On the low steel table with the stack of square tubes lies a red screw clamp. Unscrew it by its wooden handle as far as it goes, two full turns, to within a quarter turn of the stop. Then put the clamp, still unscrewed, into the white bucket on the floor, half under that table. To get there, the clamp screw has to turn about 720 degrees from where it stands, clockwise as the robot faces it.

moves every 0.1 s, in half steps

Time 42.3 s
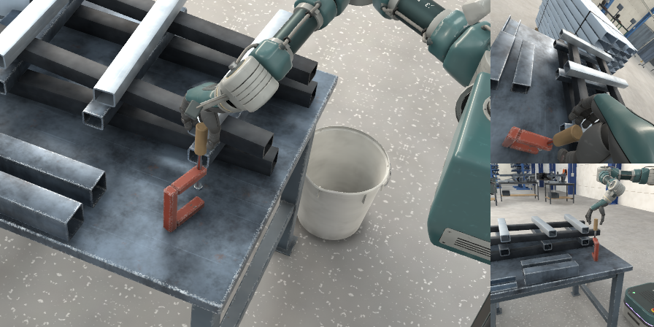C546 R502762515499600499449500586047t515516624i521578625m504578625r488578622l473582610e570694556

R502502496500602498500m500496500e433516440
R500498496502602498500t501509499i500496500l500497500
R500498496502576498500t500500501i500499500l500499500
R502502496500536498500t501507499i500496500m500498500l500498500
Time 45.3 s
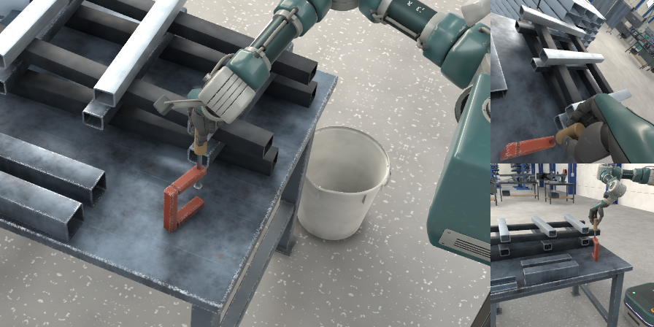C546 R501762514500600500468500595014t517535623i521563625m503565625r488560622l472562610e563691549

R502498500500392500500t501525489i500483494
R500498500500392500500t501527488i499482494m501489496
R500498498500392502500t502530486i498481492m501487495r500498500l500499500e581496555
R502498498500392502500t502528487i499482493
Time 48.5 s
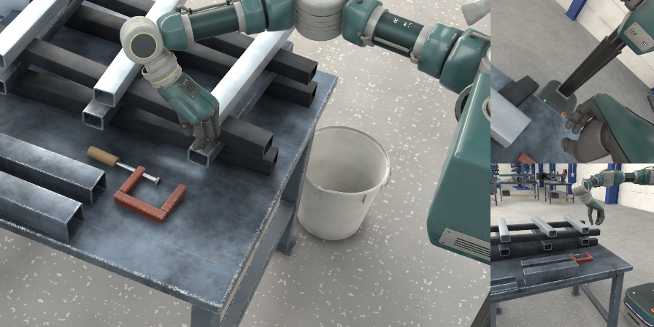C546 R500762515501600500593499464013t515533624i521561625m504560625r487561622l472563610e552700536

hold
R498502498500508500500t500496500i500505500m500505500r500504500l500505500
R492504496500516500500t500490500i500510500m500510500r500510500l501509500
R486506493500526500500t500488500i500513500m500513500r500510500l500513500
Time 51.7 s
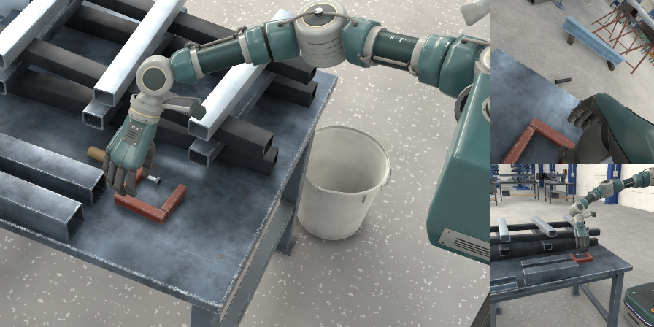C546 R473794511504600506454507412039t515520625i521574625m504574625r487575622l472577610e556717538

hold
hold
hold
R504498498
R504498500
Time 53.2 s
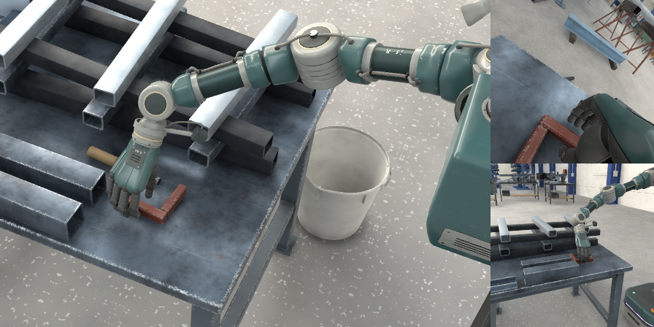C546 R474809509503600506454507411039t515520625i521574625m504574625r487575622l472577610e555727532

R502516498
hold
R502498498
Rt500504500i500498500m500498500r500497500l500499500
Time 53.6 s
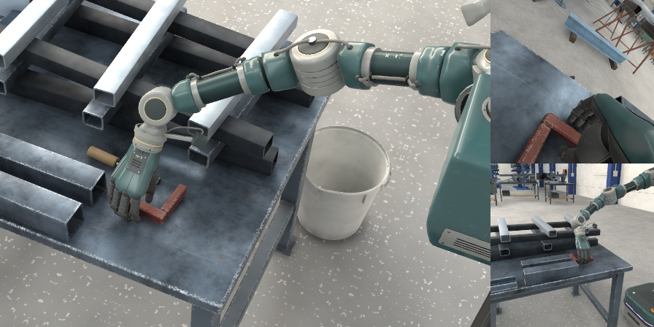C546 R474811509503600506454507411039t515520625i521574625m504574625r487575622l472577610e555728531

Rt500509500i500492500m500492500r500491500l500493500
Rt500513500i500488500m500488500r500487500l500490500
Rt500512500i500488500m500488500r500488500l500489500
Rt500504499i500498500m500499500r500495500
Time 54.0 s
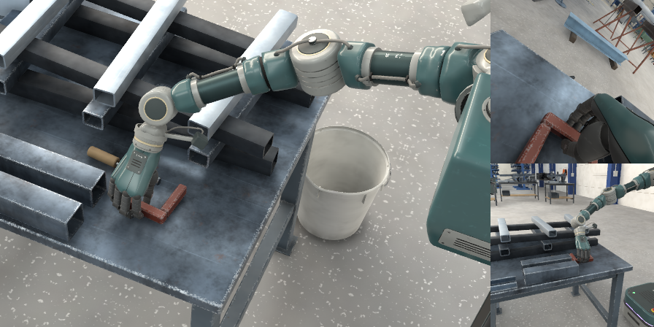C546 R474811509503600506454507411017t515530625i521563626m504563626r487562622l472566610e555728531

Rt502517493i500492497m500498498r500496499l500495499
Rt504533484i499485493m500494496r501494498
Rt505540479i499479491m500490495r501492497
Ri499479491
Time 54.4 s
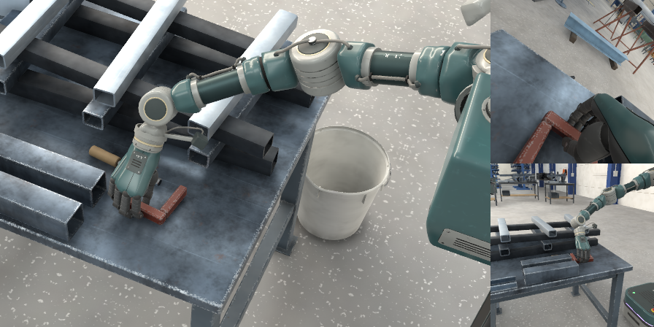C546 R474812509503600506454507411014t515534623i520563625m504563624r487562622l472562609e555729531

R513496489t505539479i500477490m501489496l500499500e503490512
R527496480
R542496468
R554496461t504538479i496479491m500490496
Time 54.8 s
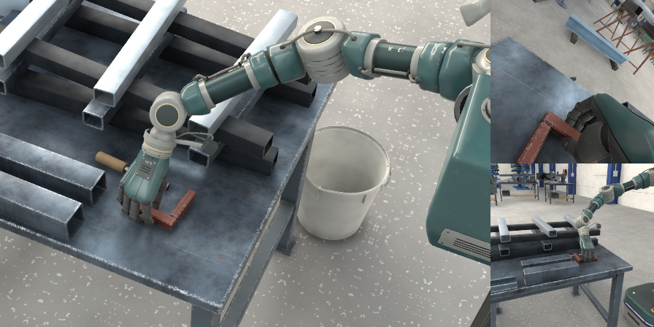C546 R480811504503600506454507411014t516533624i525562625m505562624r488562622l472562609e558726537

R557496457t504537481i495480492m500491497l501499500
R552496459e516480529
R540496468t504535482i499480492
R525496481t503527488i500485494m500493497r501495498
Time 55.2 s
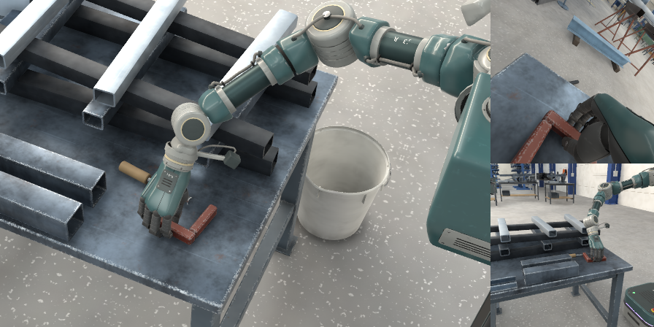C546 R490811497503600506454507411014t516533623i522563625m504562625r487561622l473561609e563722544

R513498491t500509497i500494498m500498499r500499500
R504496496t499500500i499500500m500501500r500501500l500501500
Rt500499500i499501500m500501500r500502500l500502500
Rt500499500i499502500m500502500r500502500l500503500
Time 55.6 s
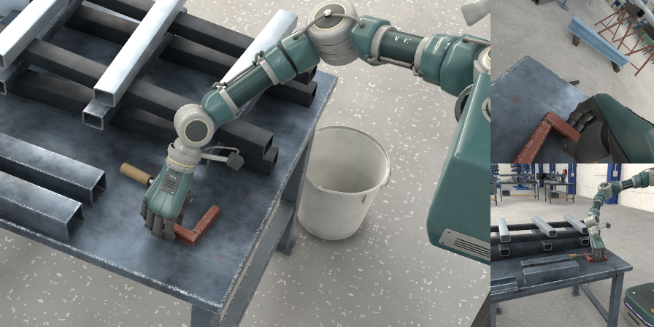C546 R491811497503600506454507411018t515531624i521564625m504564625r488563622l473562609e563721545

Rt500499500i499502500m500503500r500503500l500503500
Rt500493500i500506500m500506500r500507500l499508500
Rt500492500i500506500l499508500
Rt500494500i500504500m500503500l500507500
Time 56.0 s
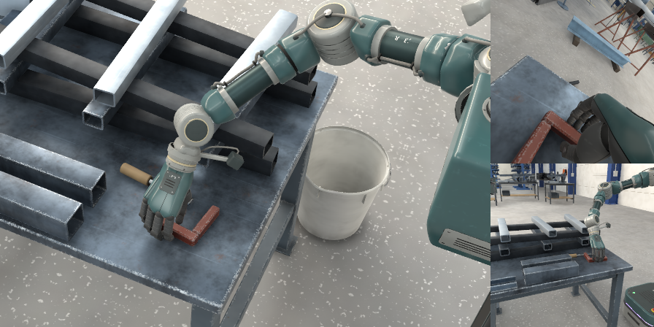C546 R491811497503600506454507411030t515525624i521570625m504570625r488570622l472570609e563721545

Ri500500501
R498500500498500498500i500499500
R484500507493502488500
R471500514487502477500
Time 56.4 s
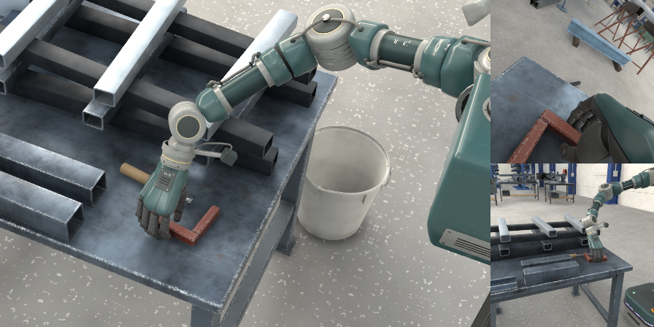C546 R490811497507600504454506412031t515523624i521570625m504570625r488570622l473572609e562723543

R467498514485502475500
R469498512485502475500
R482498507491500483500
R496498502496500494500
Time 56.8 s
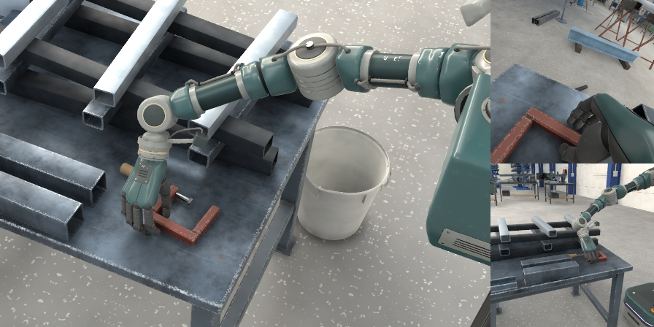C546 R484811500524597493454505411031t515523624i521570625m504570625r488570622l473572609e555729529

hold
hold
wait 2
Rt500503500i500497500m500496500r500495500l500496500
Rt500504500i500496500r500494500l500495500
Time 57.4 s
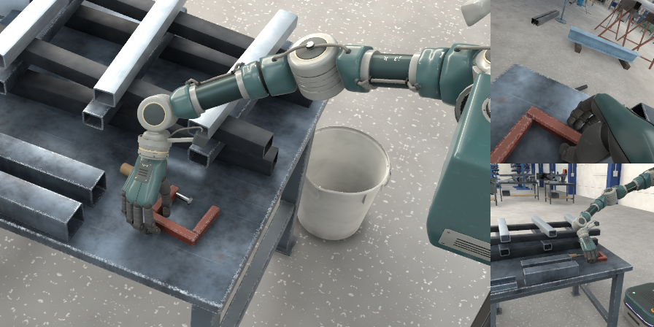C546 R484811500524597493454505411030t515524624i521569625m504569625r488569622l473572609e555729529

Rm500496500r500494500l500495500
Rt500503500i500496500m500496500r500494500l500495500
Rt500503500i500496500m500496500r500494500l500496500
Rt500503500i500496500m500496500r500494500l500496500
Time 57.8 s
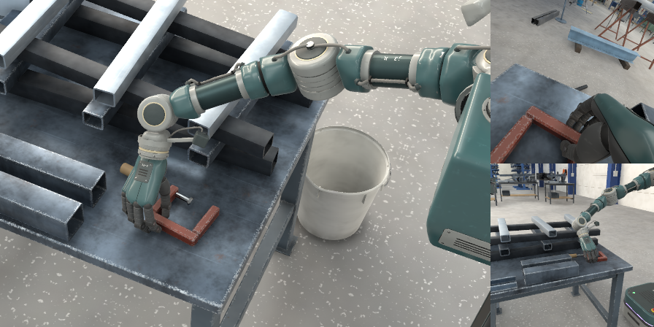C546 R484811500524597493454505411021t515528624i521564625m504564625r488561622l473565609e555729529

Rt500503500i500496500m500496500r500495499l500496500
Rt500499500i500496500m500496500r500499499l500496500
Ri501500500m500498500l500496500
Rt501514496i500494498m500498499r500497499
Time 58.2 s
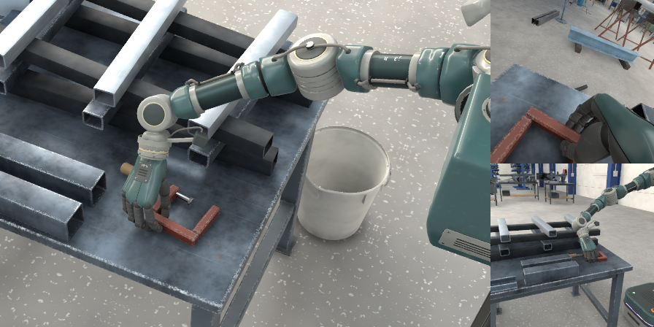C546 R484811500524597493454505411018t515528624i521561625m504560625r487560622l473561609e554729529

Rt503532488i499486495m501494497r501496499
Rt505544478i499478491m501489495r501494498
Ri499478490r501493497
Ri498476489m500487494l500498500
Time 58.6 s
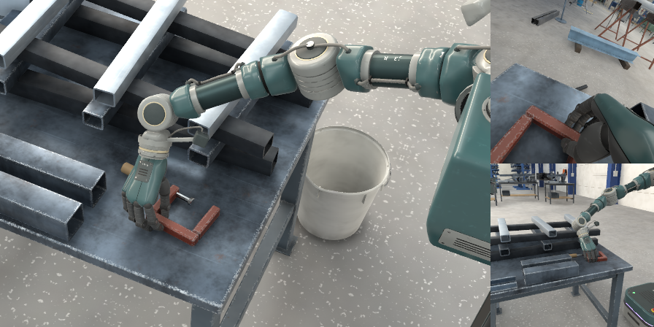C546 R484811500524597493454505411014t516532624i524560625m504560625r488559622l473559609e555729529

hold
hold
R499484490
R493468484502502500500
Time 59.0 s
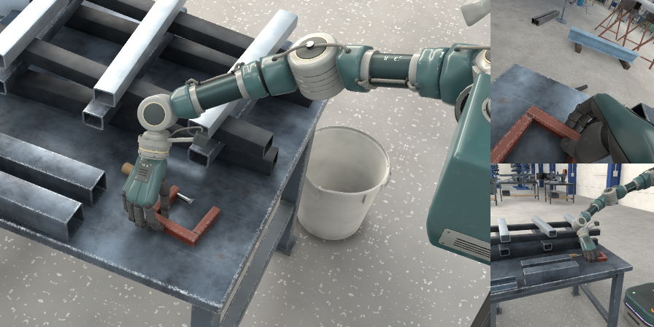C546 R484810500524597493454505411014t516531624i523560625m503560625r488559622l473557609e555729529

R491456483512506507500
R495454488521510513500i497478490m501489495r501495498e505442546
R498456492525512517500t504541479i497479491e505430544
R498458492527514518500t504540480m501490496
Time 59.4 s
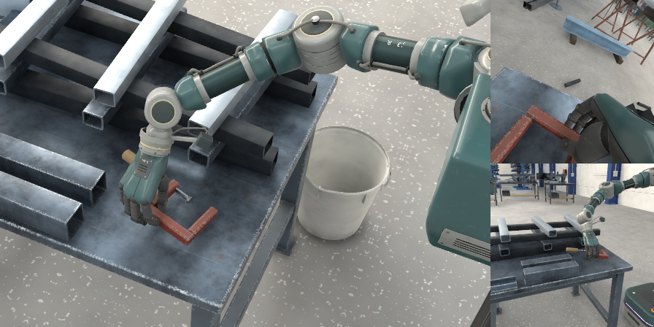C546 R482802498516599504448511415014t516531624i522560625m504559625r488558621l473557609e556718538

R498462492529516518500t504539480
R498466496529516518500t504539481r500498500
R500468498529514518500t502538481r500499500
R502468500529514516500t500537482m501492497e485436485
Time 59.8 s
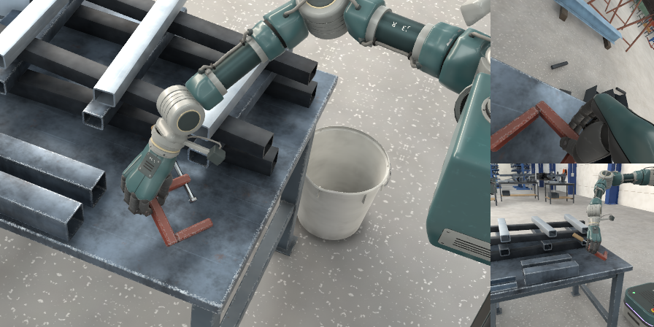C546 R481796498503597524437520425013t518532624i515561625m504558624r488554620l473557609e555701539

R502472500529516516500e491458487
R502476502531516518500e494482492
R504476504531516518500t499536483e494498494
R504476504529516518500t498535483e493496490
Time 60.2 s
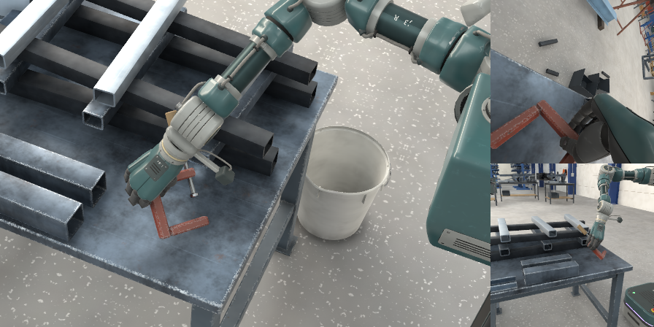C546 R481791500495589544426526438013t519532624i515562625m504558625r488554620l473557609e554695538

R504478504529516518500e487494481
R506484504531514518500t497534484m501493497
R504482506531514518500t496534484e487514481
R506486506531514518500t495533484e492534492
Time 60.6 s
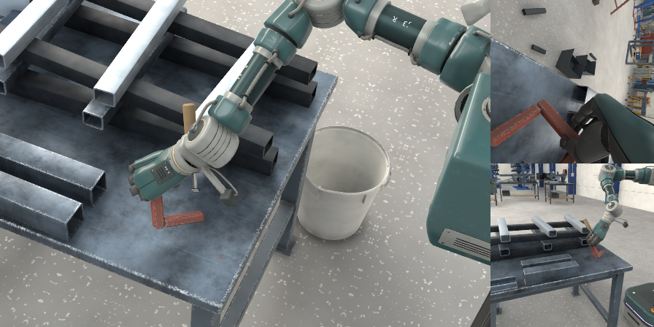C546 R481786502489577563416527453013t519532624i515562625m504558625r488554620l473557609e552695535

R508490506529514518500
R510492507529514518500e496554492
R512494507531516516500e500574492
R514498509531516516500t494534484i504476490e499572484
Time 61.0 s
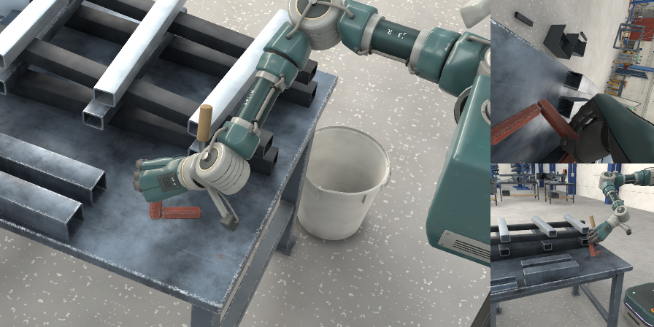C546 R483785505488560579408523468013t519532624i515562625m504558625r488554620l473557609e551707534

R512498507531514518500e497558478
R514502505529514518500t493534484
R516504507529516518500
R516506507531516518500t492533484e490540461
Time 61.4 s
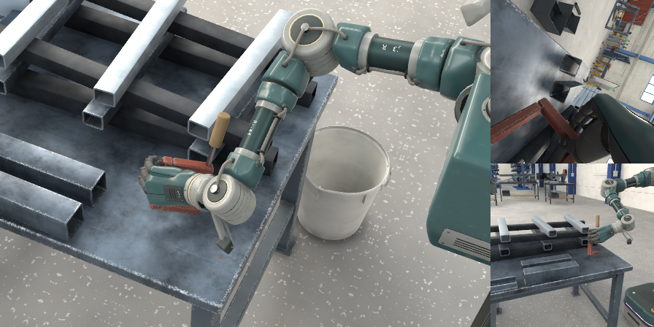C546 R486785508490540591402515483013t518532624i515562625m504558625r488554620l473557609e550717528

R518510505531514516500e498556464
R518512505527514516500t491533484i504475489
R508516502518508509500e503542474
R496522498t490534483i502475489e509538484
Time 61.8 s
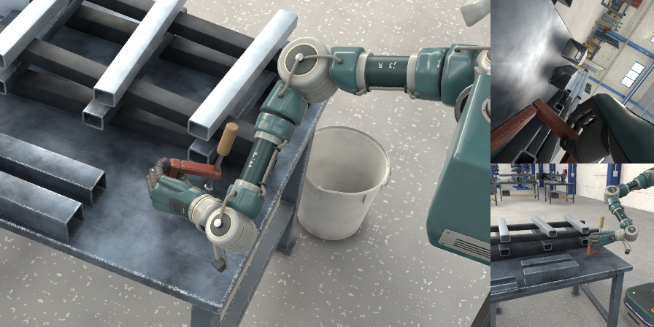C546 R489787509496521598400505494013t518531624i525561625m504559625r488557621l473557609e550727522

R490526497i496484494m500492496r500495498
R488528497i496489496
R490522497t496536482i498484493
R494518496t496535483i497481492
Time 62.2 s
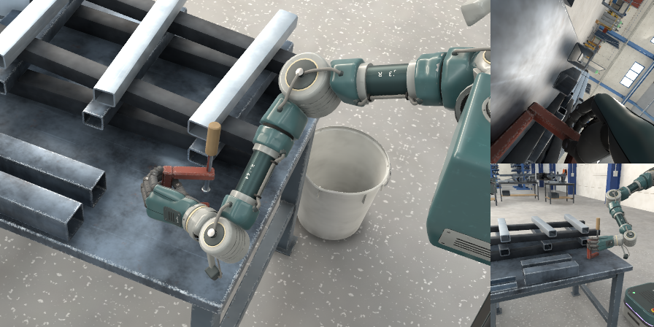C546 R486793509496521598400506494014t513532624i523561626m504560625r488559621l473557609e551733519

R498508496500500498500
R500502498t499537481i499479491m501489495r501491496
Rt500538481i499478491
Ri498479491
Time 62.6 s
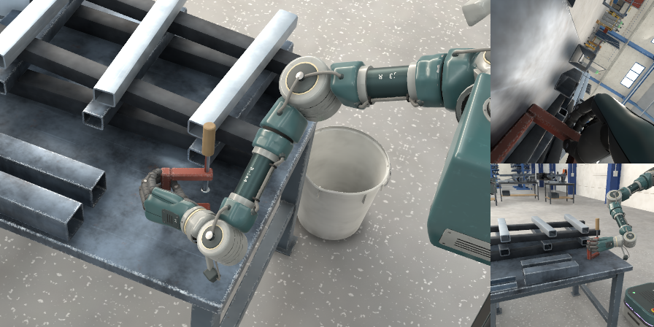C546 R486794509496520598400506495014t512531624i523560625m504560625r487559621l473557609e551733518

R500504498500500500500t499530487i498485494m500492496r501494498
Rt500511497i502494498m500497499r500498499
R502500498t501499500i503500500m500501500r500501500l500501500
Rt501499500i501501500r500501500l500502500
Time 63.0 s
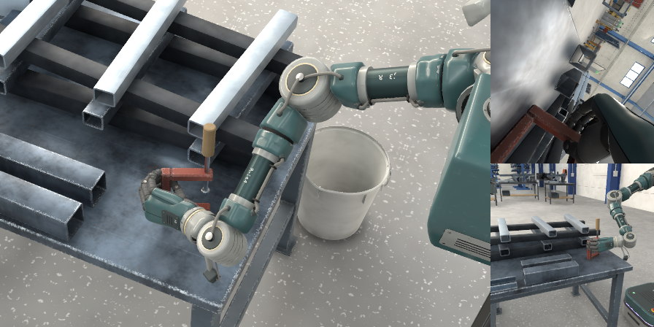C546 R486794509496520598400506495016t511530624i522561625m504561625r487560621l473557609e551734517

Rt501499500i501502500m500502500r500502500l500503500
Rt501499500i501502500m500503500r500503500l500503500
Rt501496500i501506500m500506500r500507500l500507500
Rt502490500i500511500m500510500r500511500l500513501
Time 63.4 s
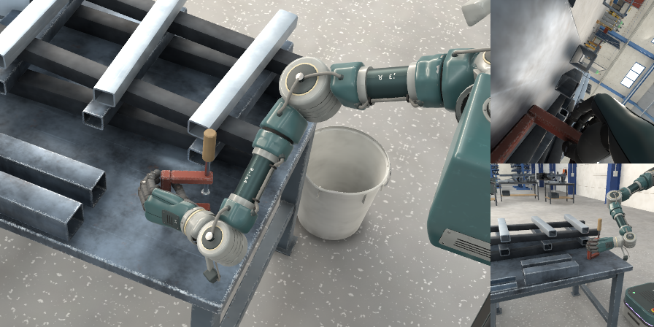C546 R486795509496520598400506495022t512527624i523564625m504564625r487563621l473561609e551734517

Rt502490500i499511500m500511500r500512500l500513501
Rt502494500l500512500
Ri499503500
hold
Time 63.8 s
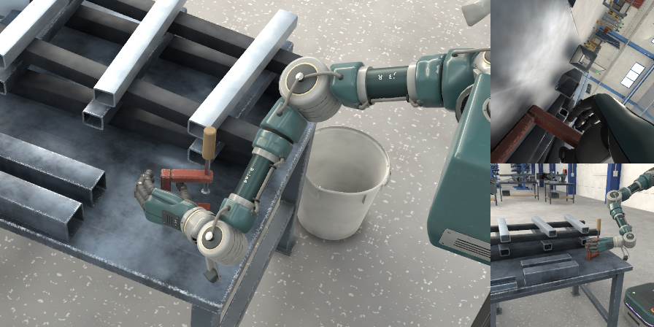C546 R486795509496521598400506495041t514518624i522575625m504575625r487575621l473576609e551734518

R500498496i499500500
R501498482496500500500
R504494466490502499500
R506480456480502501500
